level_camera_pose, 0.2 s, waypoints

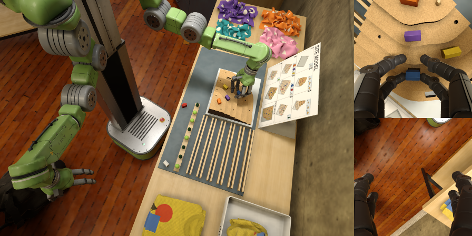R -374 807 106, 0 100 0, 91 0 41, 126, tips 18 -74 147, 18 74 147, -18 74 147, -18 -74 147. L 329 929 590, -14 98 -17, -39 10 92, 22, tips 19 19 147, 18 -19 147, -18 -19 147, -18 19 146. Base. Camera 1028, 1 90 43, 100 -1 0
R406702277500600500591500541126t500500500i500500500m500500500r500500500 L582732398486598483461510592022t500500500i500500500m500500500r500500500 B500500500

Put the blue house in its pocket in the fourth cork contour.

L582733398486597482462511592022m500504499r500496499
